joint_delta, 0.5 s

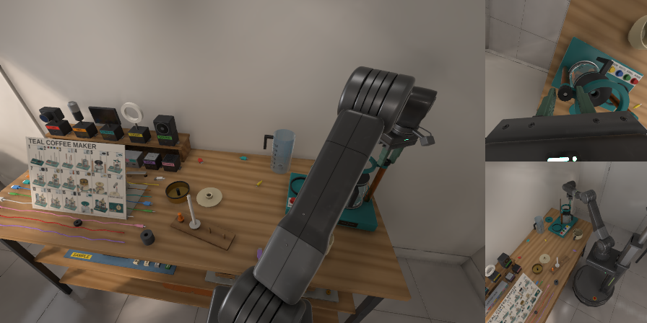R joints 30 55 45 0 80 124, 609 -393 258, 0 1 -100, -43 90 1, 38. Torso joints 529. Base. Camera -84 11 780, 76 12 -64, 15 -99 0

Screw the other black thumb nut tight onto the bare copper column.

R501495489500517497500 B500500500
